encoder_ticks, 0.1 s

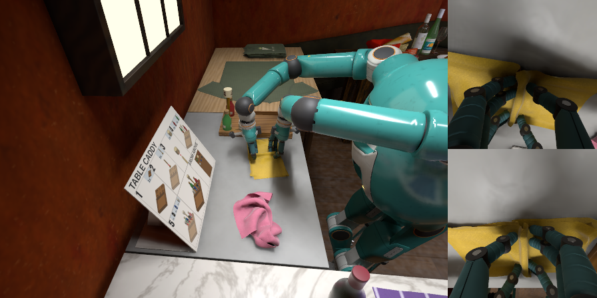R joints 84 45 -77 83 90 -85 138, 483 -148 18, -18 -3 -98, 11 -99 1, 17, tips 0 -16 145, 12 19 146, -12 18 146. L joints 108 4 -97 77 -94 69 -157, 395 -158 18, 16 3 -99, -28 96 -2, 14, tips 0 14 146, 12 -18 146, -12 -15 147. Torso joints 463. Base. Camera 484 719 711, 11 -78 -61, -99 -11 -4
3002,2561,1173,2993,3068,1079,3622,17,0,-16,145,12,19,146,-12,18,146,3275,2093,943,2921,979,2830,265,14,0,14,146,12,-18,146,-12,-15,147,463,0,0,2048

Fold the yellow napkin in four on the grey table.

2999,2564,1174,2990,3070,1081,3614,10,0,-11,145,12,16,147,-12,14,146,3273,2083,941,2905,980,2833,258,5,0,8,146,12,-14,147,-12,-10,147,462,0,0,2048
